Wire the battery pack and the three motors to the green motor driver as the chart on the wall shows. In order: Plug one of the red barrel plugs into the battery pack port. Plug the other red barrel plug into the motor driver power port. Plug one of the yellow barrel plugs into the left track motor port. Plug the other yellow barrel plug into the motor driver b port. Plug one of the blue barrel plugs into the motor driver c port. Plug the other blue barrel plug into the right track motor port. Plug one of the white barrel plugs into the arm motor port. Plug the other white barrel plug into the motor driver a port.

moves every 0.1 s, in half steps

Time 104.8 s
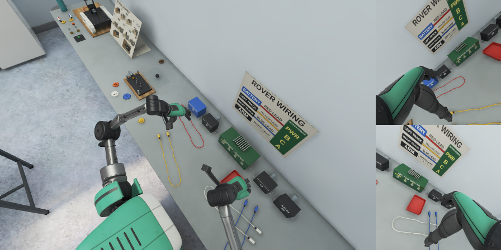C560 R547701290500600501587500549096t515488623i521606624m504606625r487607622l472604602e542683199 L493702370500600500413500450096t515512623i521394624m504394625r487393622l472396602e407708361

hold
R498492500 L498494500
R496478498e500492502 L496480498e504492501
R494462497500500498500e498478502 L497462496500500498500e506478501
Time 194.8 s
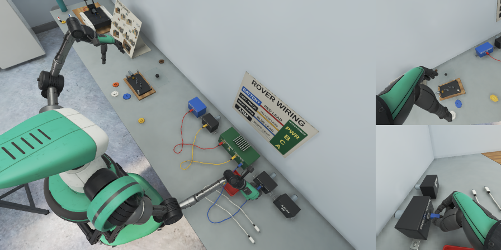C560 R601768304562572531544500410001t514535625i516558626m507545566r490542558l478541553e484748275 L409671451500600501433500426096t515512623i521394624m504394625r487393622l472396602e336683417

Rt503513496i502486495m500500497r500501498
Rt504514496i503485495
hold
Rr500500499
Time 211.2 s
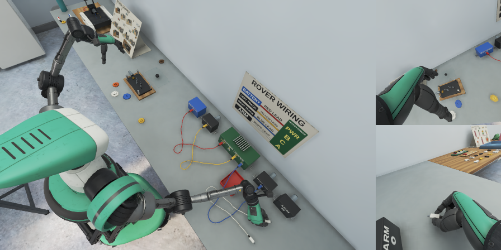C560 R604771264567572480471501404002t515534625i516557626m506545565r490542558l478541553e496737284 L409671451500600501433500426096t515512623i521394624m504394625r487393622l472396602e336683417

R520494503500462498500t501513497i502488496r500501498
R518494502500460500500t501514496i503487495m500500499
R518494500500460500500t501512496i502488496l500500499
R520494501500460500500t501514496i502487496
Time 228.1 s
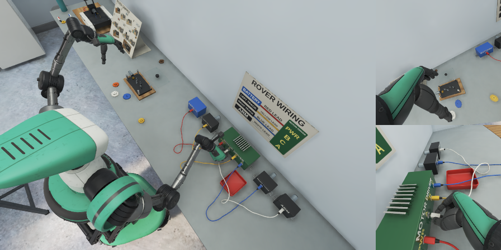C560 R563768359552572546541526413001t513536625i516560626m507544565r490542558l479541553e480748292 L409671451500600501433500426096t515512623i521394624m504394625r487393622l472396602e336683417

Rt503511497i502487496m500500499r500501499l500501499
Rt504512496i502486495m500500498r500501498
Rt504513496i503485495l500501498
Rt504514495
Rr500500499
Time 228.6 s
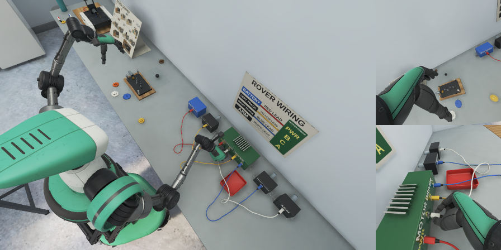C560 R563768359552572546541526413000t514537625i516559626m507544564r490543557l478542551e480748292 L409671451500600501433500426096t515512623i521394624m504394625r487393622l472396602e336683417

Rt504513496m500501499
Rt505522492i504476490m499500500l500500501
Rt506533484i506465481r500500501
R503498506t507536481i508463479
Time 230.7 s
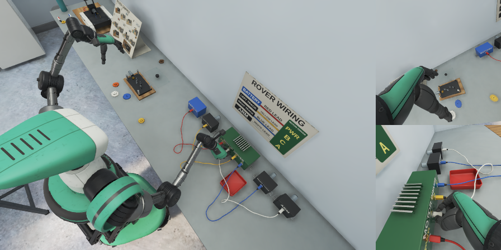C560 R565767361551573546542526413000t510543622i515563627m506546563r490543556l478542551e481746295 L408671451500600501433501426096t515512623i521394624m504394625r487393622l472396602e336683417

hold
hold
R504500501t507523489i506467486
R504500488t502508497i502488497
R504500488t500500499i500501500
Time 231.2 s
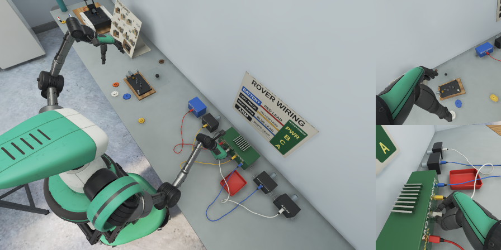C560 R565767361551572547543526414000t511542623i515563627m506545563r490543556l478542551e481747293 L408671451500600501433501426096t515512623i521394624m504394625r487393622l472396602e336683416

Rt500500499i500502500
R499496494t500500499i499503500
R495490493i499503500
R489478491t501496500i499505500m500500502r500499502l500499501
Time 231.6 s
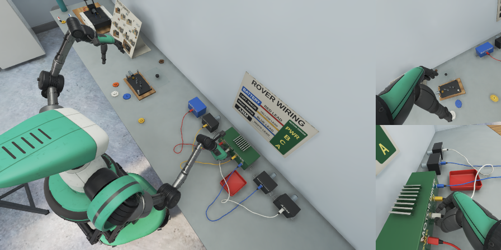C560 R565767360551572548543526414003t510538623i515566627m506545563r490543556l478542551e481748292 L409671451500600501433500426096t515512623i521394624m504394625r487393622l472396602e336683417

R482466486t504490501i500504499m500497504r500497503
R469454478t504489501i500501499m500499504r500498506l500498505e499506478
R456444468t503493501i500499499m500499507r500499504l500499504
R443438460m500501505r500500503l501498504
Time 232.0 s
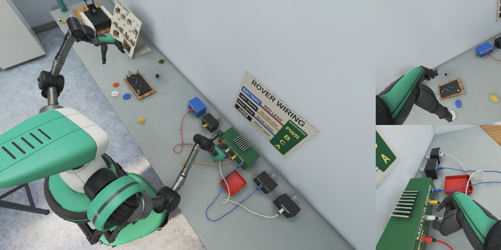C560 R560760356551572547543526414013t513528624i515569626m506544567r490540561l478540554e480749288 L409671451500600501433500426096t515512623i521394624m504394625r487393622l472396602e336683417

R433438453i500498500m500500503r500500502l501499503
R428438448m500500502r500500502
R428440448t501500500m500500502r500500502l500500502e490512468
R431442453m500500502r500500502e480514485
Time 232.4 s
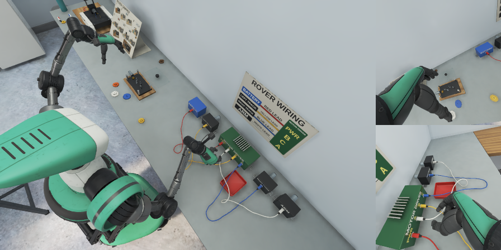C560 R547747347551572548544526414013t514527624i515567626m506543571r490540563l479539558e477752282 L409671451500600501433500426096t515512623i521394624m504394625r487393622l472396602e336683417

R437446458m500500502r500500502e445522523
R452460466m500500502l500501501e430524543
R469474476e443516537
R485488488498502500500e473506521
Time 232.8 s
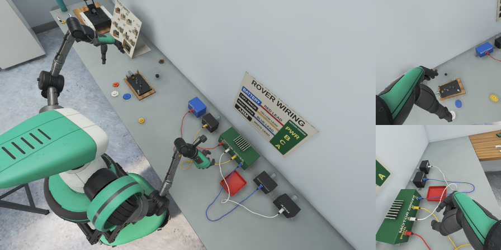C560 R535737338550572548544526414013t515527624i515567626m506543574r490540566l478539559e466756287 L409671451500600501433500426096t515512623i521394624m504394625r487393622l472396602e336683417

hold
hold
hold
hold
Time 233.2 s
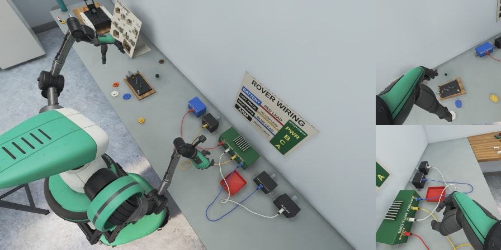C560 R535737338551572547543526414013t515527624i515567626m506543574r490540566l478539560e465756288 L409671451500600501433500426096t515512623i521394624m504394625r487393622l472396602e336683417

hold
hold
R500498500
hold
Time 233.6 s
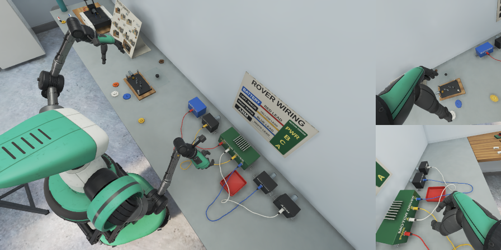C560 R535737338551572547543526414013t515527624i515567626m506543574r490540566l478539560e465756288 L409671451500600501433500426096t515512623i521394624m504394625r487393622l472396602e336683417

hold
hold
hold
hold
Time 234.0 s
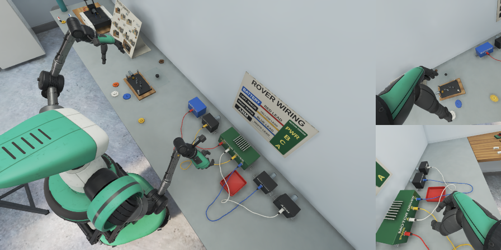C560 R535737338551572547543526414013t515527624i515567626m506543574r490540566l478539560e465756288 L409671451500600501433500426096t515512623i521394624m504394625r487393622l472396602e336683417

done
